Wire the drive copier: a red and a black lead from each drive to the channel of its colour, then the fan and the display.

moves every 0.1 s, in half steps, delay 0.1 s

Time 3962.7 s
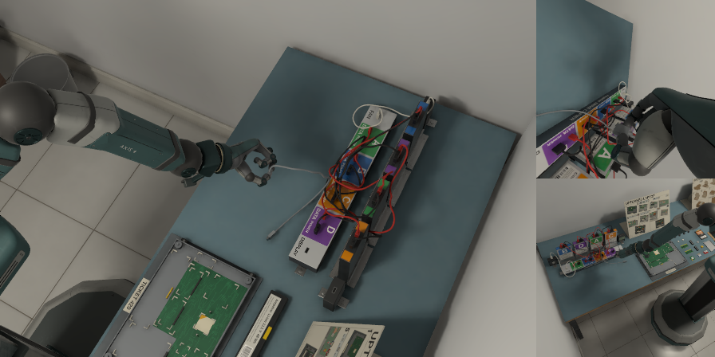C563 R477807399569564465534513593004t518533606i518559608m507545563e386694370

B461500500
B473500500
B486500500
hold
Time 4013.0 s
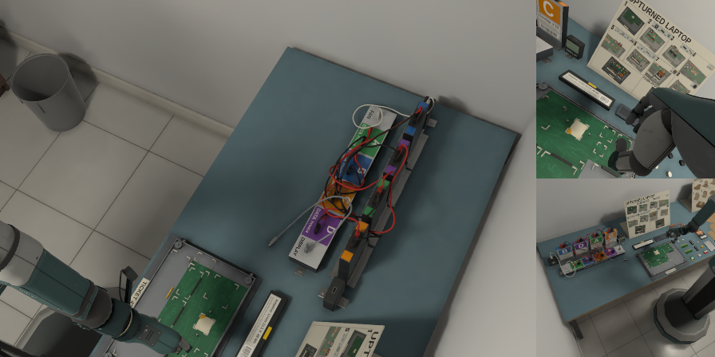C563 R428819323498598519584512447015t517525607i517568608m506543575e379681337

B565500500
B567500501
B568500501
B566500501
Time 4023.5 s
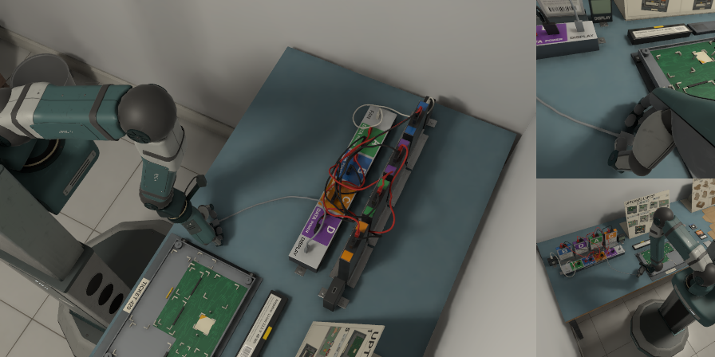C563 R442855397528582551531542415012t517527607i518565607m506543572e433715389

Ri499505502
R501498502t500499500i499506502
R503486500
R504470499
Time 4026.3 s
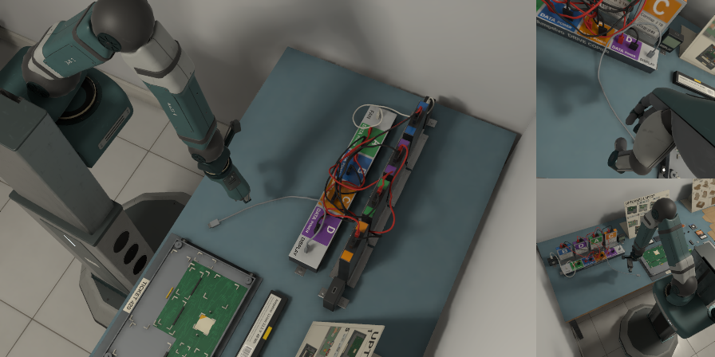C563 R455831416474587543556550434014t517526607i517568608m506544574e430685418

B513500497
hold
hold
hold
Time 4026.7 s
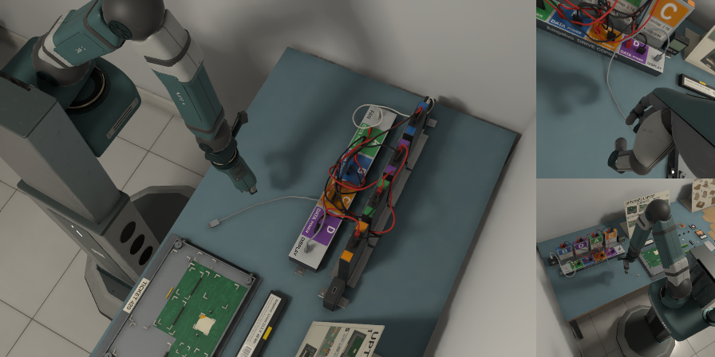C563 R456830417475586543556550433014t517526607i517568608m506544574e432685420

hold
hold
hold
R496506498500486506500
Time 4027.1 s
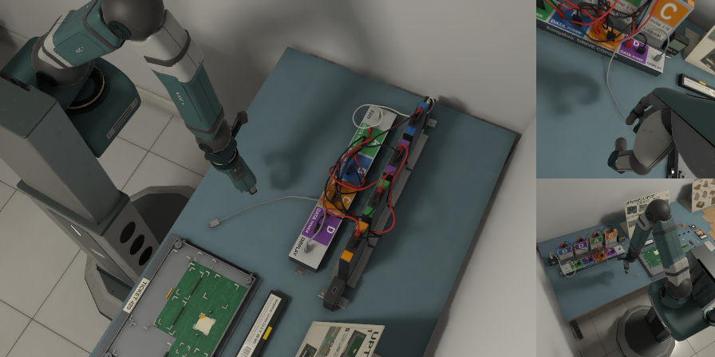C563 R456830417474587543556550433014t517526607i517568608m506544574e432685420

R493512498501472510500t500501499i500498499
R490516495502464514500t500500499i500499500
R489514496503464513500t500501499i500498499
R489512496503464513500t501504499i501496499m500500497
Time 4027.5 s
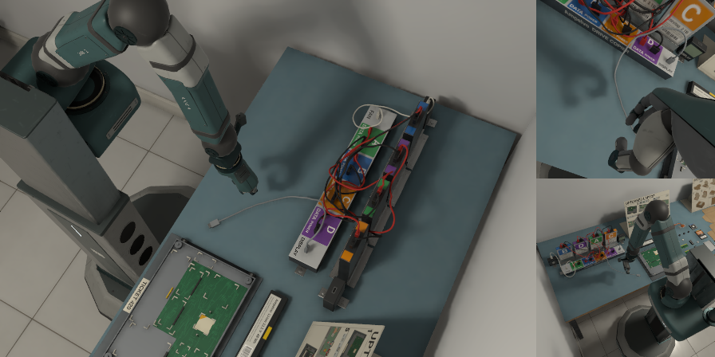C563 R454833416458583536565556448013t517527606i517567607m506544574e434688419

R489512496505464512500t500501500i500499500m499500500
R489512493505466512500t500503500i500497500m500500499
R491512492505466512500t500498501i500502501m500500502
R490510495506464510500i500502501
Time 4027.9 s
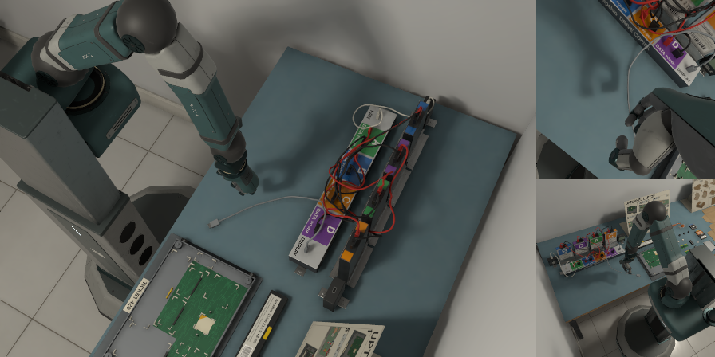C563 R451836415442578526571563468010t517529606i518565607m506544573e437692417

R490510495506464510500
R491510492509466511500
R491508492509466511500
R491508492511466509500
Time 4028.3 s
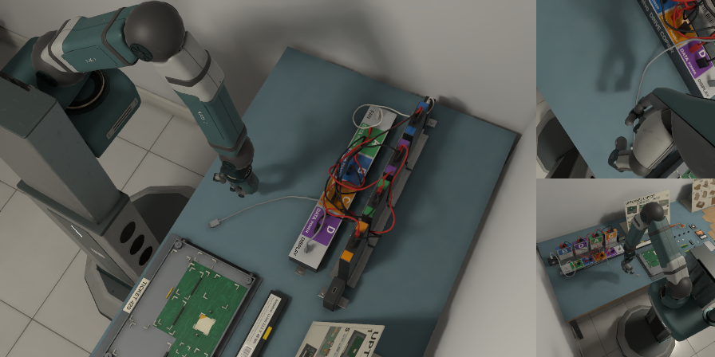C563 R448837413431571514571570491013t517527606i518567608m506544574e439696416

R494508492511466509500
R494508492511466509500
R492506491512466508500
R492506491512466508500
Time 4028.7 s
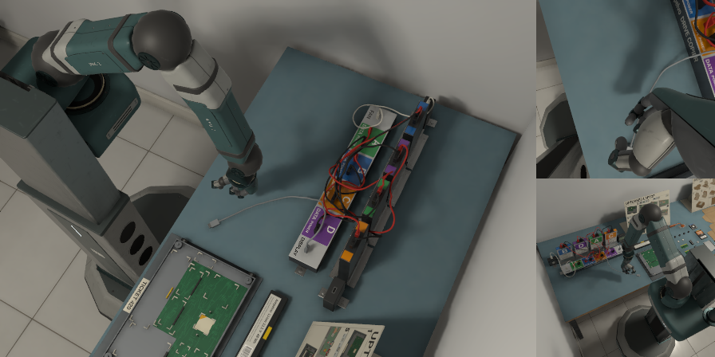C563 R447839411425566501565574515013t517527606i518567608m506544574e441699414

R492506491514466507500
R495506491514466507500
R494506492515466508500
R495506491516468507500
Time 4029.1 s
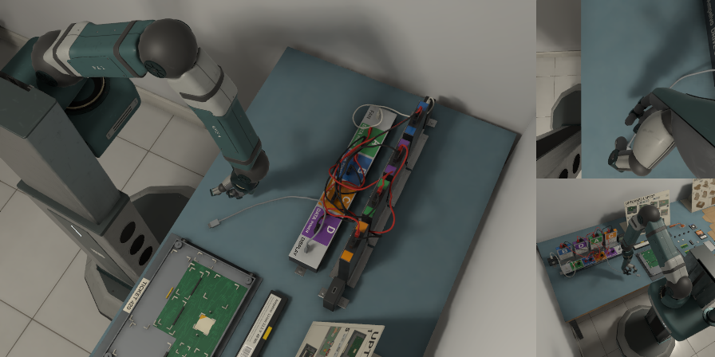C563 R445840408423563488555575538013t517527606i518567608m506544574e443703413

R495506491516468507500
R495506491518468506500
R498506491518468506500
R498504491518468506500
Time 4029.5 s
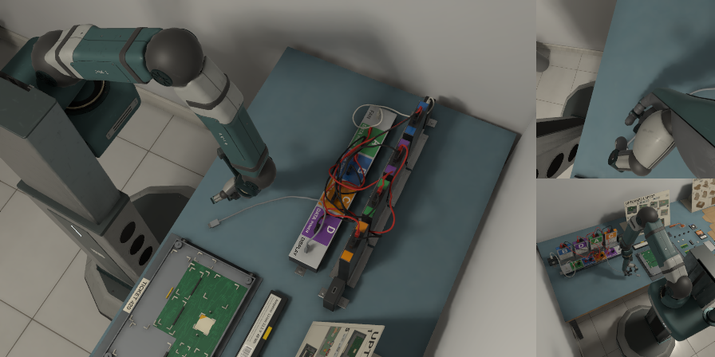C563 R444841406424561477539571559013t517527606i518567608m506544574e445708411

R498504491519468504500
R496506493519468504500
R498506494519470504500
R499506493521470503500
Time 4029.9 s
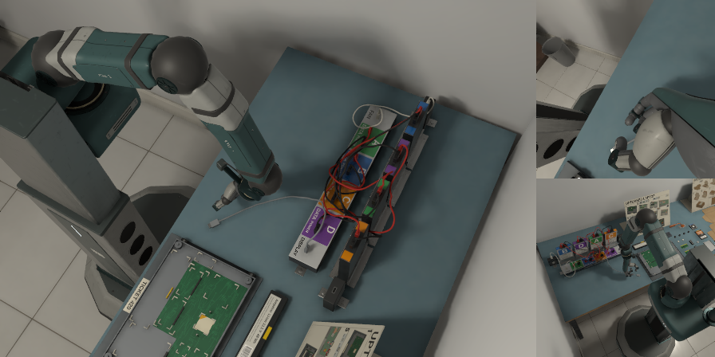C563 R444842403429563469521562576013t517527606i518567608m506544574e446712410

R499506493521470503500
R499506493521470503500
R499506493524472503500
R500504494524472503500
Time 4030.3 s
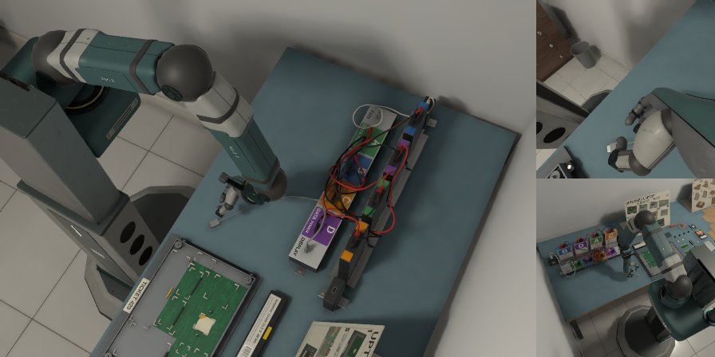C563 R444844401434567465502548588013t517527606i518567608m506544574e448716409

R500506494524472503500
R500506494525472502500
R500506494525474502500
R502504496524474501500
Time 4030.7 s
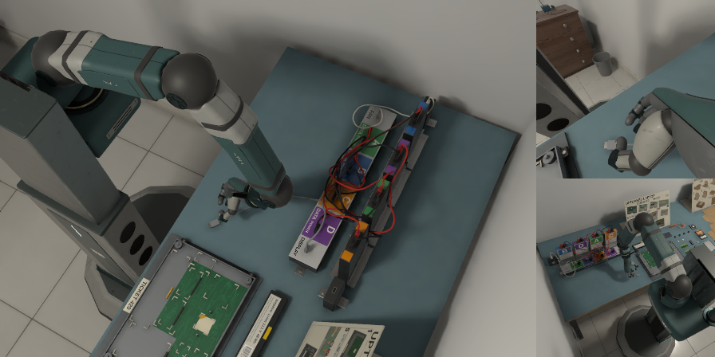C563 R444845400441572465483531594013t517527606i518567608m506544574e449721408

R500506497527474501500
R500506497527474501500
R500506497527476501500
R502506499528476500500
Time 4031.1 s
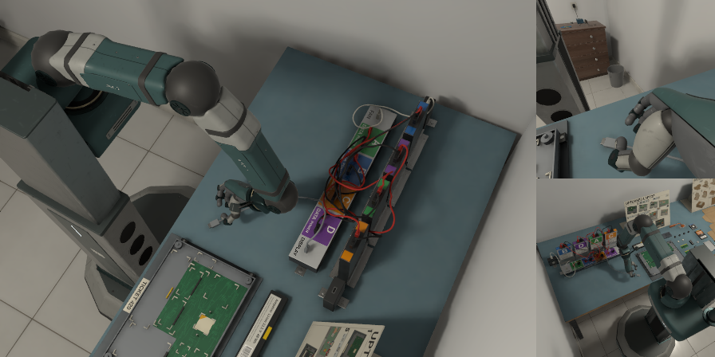C563 R444847399447579470465512593013t517527606i518567608m506544574e449725407

R502506499526478499500
R502504499516486500500
hold
hold
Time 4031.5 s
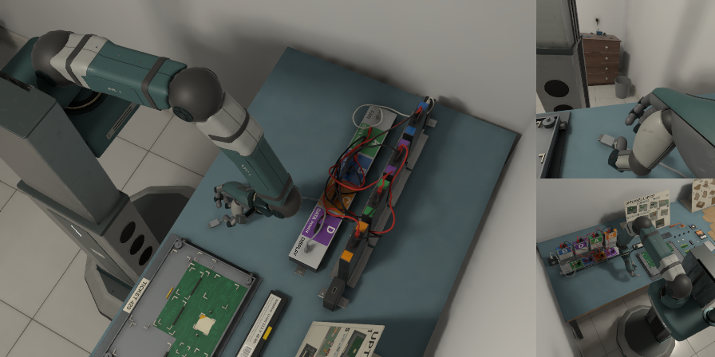C563 R445848399450583475455500589013t517527606i518567608m506544574e450728407

R498500501500500500500
hold
R497504500
R488526495502500496500
R475548489505500493500
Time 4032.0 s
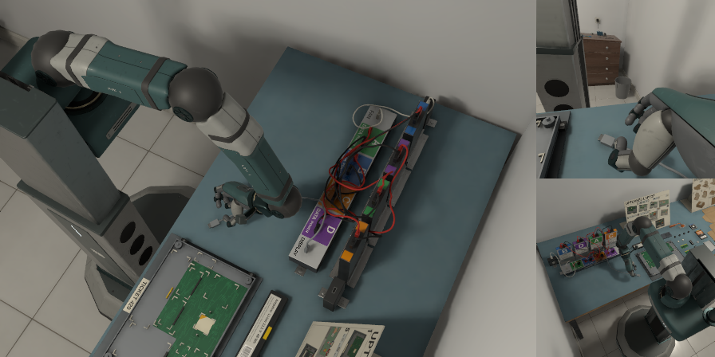C563 R444849399450583475455500589013t517527606i518567608m506544574e450729406

R473550489505502493500
R479538491502502493500
R489522496
hold
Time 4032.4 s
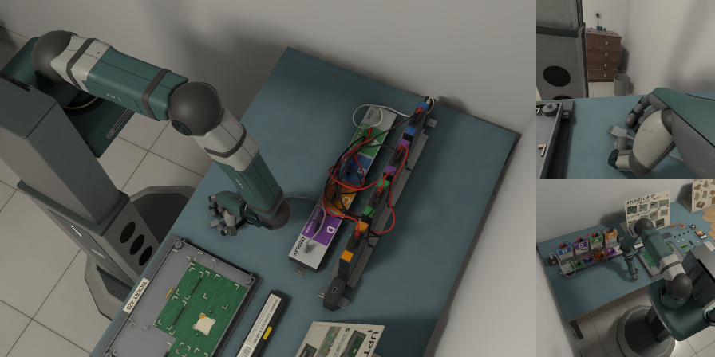C563 R440858397454586478456500590013t518527606i518567608m506544574e449734402

R500502500
Rt500505500i500495500
hold
hold
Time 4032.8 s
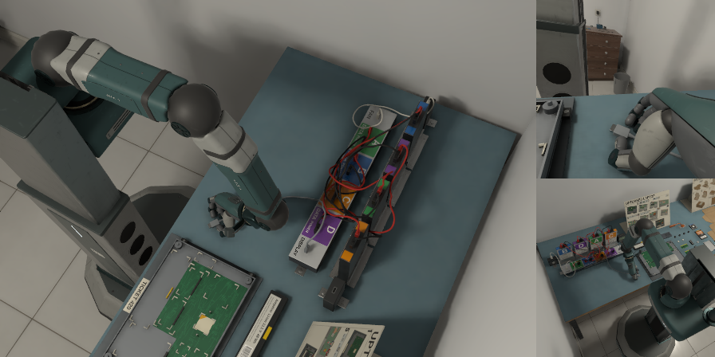C563 R440858397454586478456500590008t518530606i518564607m506544574e449733402

R500502500i501495500
hold
Rt499501500i500496500
Rt500499499i500499499
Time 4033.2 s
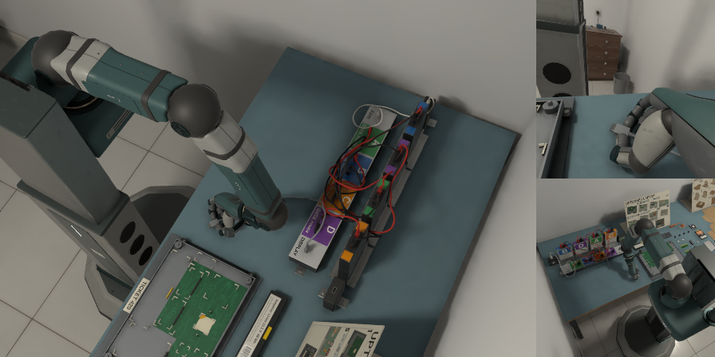C563 R439858397454586478456500590005t518532606i518560608m506544574e449733402

Rt500504498i500495497m500500497
Rt501509496i502492495
Ri502491496m500500497
Rt501511496i502490496m500500497
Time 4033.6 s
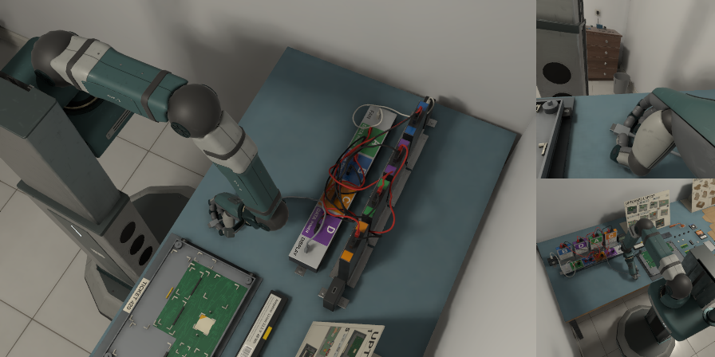C563 R440858397454586478456500590004t518533606i519560607m506544571e449734402

Rt500509496i501491496m500500497
Rt500510495i501490495m500500497
Ri501489495m500500497
Rm500500497
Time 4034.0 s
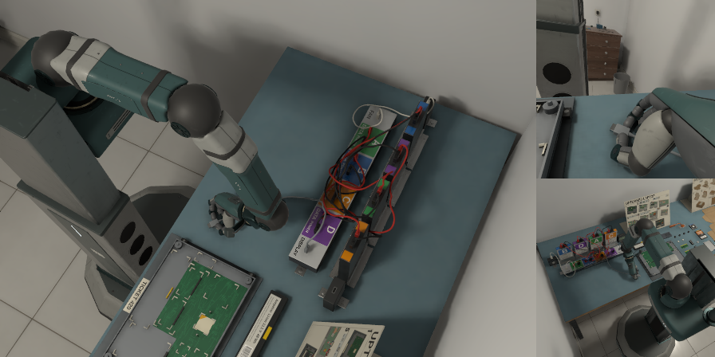C563 R439858397454586478456500590004t518533606i518560607m506544568e449733402

Rm500500497
hold
Ri502489494m500500497
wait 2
R500494500m500501499
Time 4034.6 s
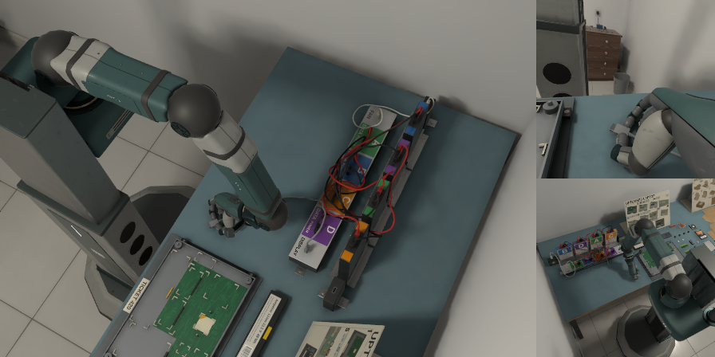C563 R439858397454586478456500590004t518533606i518560608m506544563e449733402

R500484500
R500478500t500509496i502491495
R500478500t500505498i501494497
R500478500t500504498i501495498
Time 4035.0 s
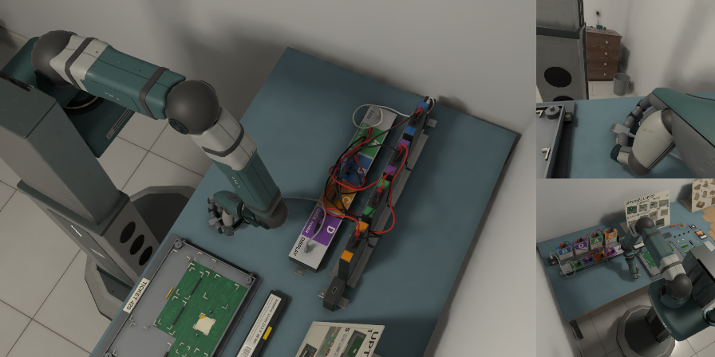C563 R439854397454586478456500590004t518533606i518560608m506545562e448730402

R500478500
R500486500
Ri501495497
hold
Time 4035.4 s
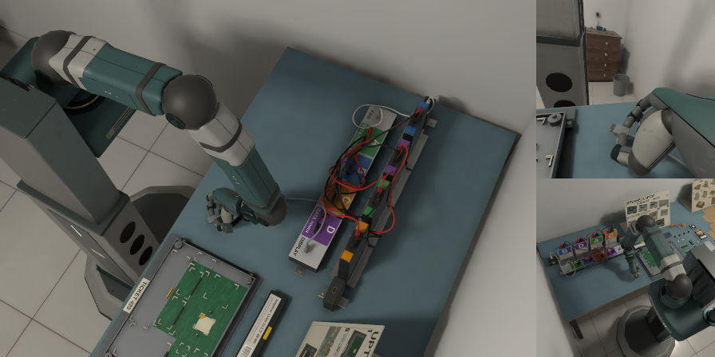C563 R439851397454586478456500590004t518533606i518560608m506545562e448727402

hold
R508492509487504498500
R517482517476510494500
R522476523469514492500
